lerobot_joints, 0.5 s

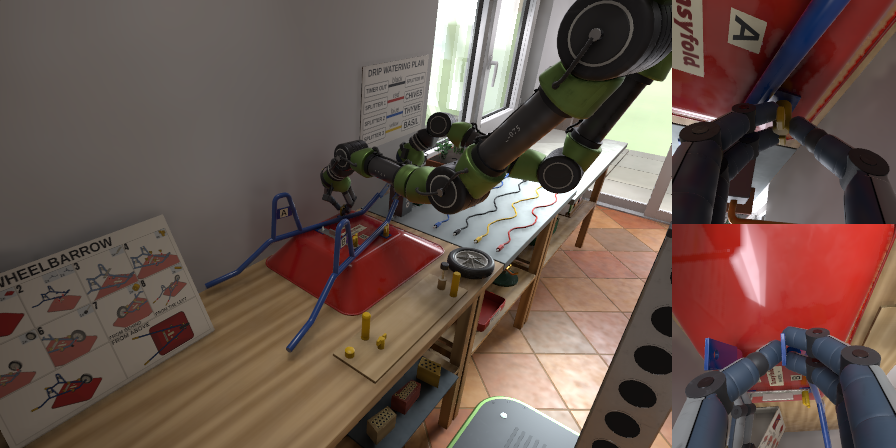R joints -6 12 94 14 -64 -167, 606 -88 174, 0 37 -93, -100 0 0, 0, tips 0 -7 144, 12 7 145, -12 6 145. L joints -11 30 61 0 -46 -147, 721 53 132, 9 -37 -93, 97 24 0, 5, tips 0 12 145, 12 -12 146, -12 -9 146. Torso joints 717. Base. Camera -59 967 730, 58 -66 -48, -75 -66 1
{"right_j1.pos": -6.2, "right_j2.pos": 12.3, "right_j3.pos": 94.1, "right_j4.pos": 14.1, "right_j5.pos": -63.6, "right_j6.pos": -167.3, "right_grip.pos": 0, "right_thumb_x.pos": 0.0, "right_thumb_y.pos": -6.8, "right_thumb_z.pos": 144.1, "right_index_x.pos": 11.5, "right_index_y.pos": 6.9, "right_index_z.pos": 145.3, "right_middle_x.pos": -11.5, "right_middle_y.pos": 6.1, "right_middle_z.pos": 145.4, "left_j1.pos": -10.6, "left_j2.pos": 29.6, "left_j3.pos": 61.4, "left_j4.pos": -0.3, "left_j5.pos": -46.4, "left_j6.pos": -147.2, "left_grip.pos": 4, "left_thumb_x.pos": 0.0, "left_thumb_y.pos": 11.6, "left_thumb_z.pos": 144.7, "left_index_x.pos": 11.5, "left_index_y.pos": -11.9, "left_index_z.pos": 146.2, "left_middle_x.pos": -11.5, "left_middle_y.pos": -8.9, "left_middle_z.pos": 146.1, "t1.pos": 717.0, "forward.pos": 0.0, "left.pos": 0.0, "turn_left.pos": 0.0}

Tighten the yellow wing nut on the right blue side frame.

{"right_j1.pos": -6.2, "right_j2.pos": 12.3, "right_j3.pos": 93.3, "right_j4.pos": 14.1, "right_j5.pos": -62.9, "right_j6.pos": -167.5, "right_grip.pos": 0, "right_thumb_x.pos": 0.0, "right_thumb_y.pos": 18.4, "right_thumb_z.pos": 129.1, "right_index_x.pos": 11.5, "right_index_y.pos": -18.2, "right_index_z.pos": 130.6, "right_middle_x.pos": -11.5, "right_middle_y.pos": -18.7, "right_middle_z.pos": 130.5, "left_j1.pos": -12.0, "left_j2.pos": 30.7, "left_j3.pos": 60.8, "left_j4.pos": -4.8, "left_j5.pos": -48.8, "left_j6.pos": -146.3, "left_grip.pos": 8, "left_thumb_x.pos": 0.0, "left_thumb_y.pos": 14.7, "left_thumb_z.pos": 144.9, "left_index_x.pos": 11.5, "left_index_y.pos": -14.9, "left_index_z.pos": 146.5, "left_middle_x.pos": -11.5, "left_middle_y.pos": -11.9, "left_middle_z.pos": 146.2, "t1.pos": 716.6, "forward.pos": 0.1, "left.pos": 0.2, "turn_left.pos": 0.0}
